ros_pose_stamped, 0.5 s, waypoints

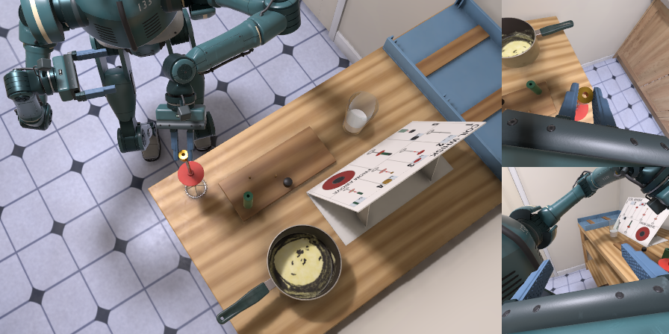R 294 -64 300, -9 99 -14, 99 10 10, 110. L 555 88 287, 70 -16 -69, -23 -97 0, 22. Base. Camera 980 149 1331, -32 8 -94, 21 98 1
right_pose: {position: {x: 0.2936, y: -0.0638, z: 0.2996}, orientation: {x: -0.480, y: -0.583, z: -0.467, w: 0.460}}
right_gripper: {position: 0.1100}
left_pose: {position: {x: 0.5553, y: 0.0885, z: 0.2866}, orientation: {x: 0.914, y: -0.105, z: 0.388, w: 0.044}}
left_gripper: {position: 0.0224}
base: {forward: 0.0000, left: 0.0000, turn_left: 0.000}

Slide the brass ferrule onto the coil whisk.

right_pose: {position: {x: 0.2935, y: -0.0637, z: 0.2997}, orientation: {x: -0.479, y: -0.583, z: -0.467, w: 0.460}}
left_pose: {position: {x: 0.5551, y: 0.0890, z: 0.2723}, orientation: {x: 0.914, y: -0.105, z: 0.388, w: 0.044}}
left_gripper: {position: 0.0002}
